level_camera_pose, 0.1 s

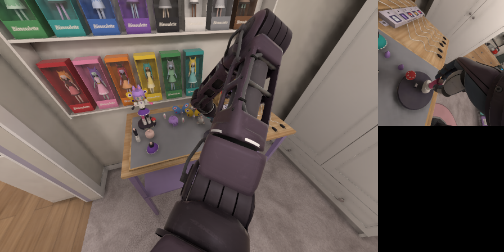R 140 438 458, 2 100 -1, 99 -2 13, 11, tips 13 27 104, 20 52 105, 5 51 105, -9 36 47, -18 35 43. Base. Head -68 43. Camera 1350, 0 69 73, 100 0 0
R535610365502600499599498513011t500500500i500500500m500500500r500500500l500500500 B500500500 E500500

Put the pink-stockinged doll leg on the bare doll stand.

R535611365502600499599498513000t500508498i499496499m500494498l501499501
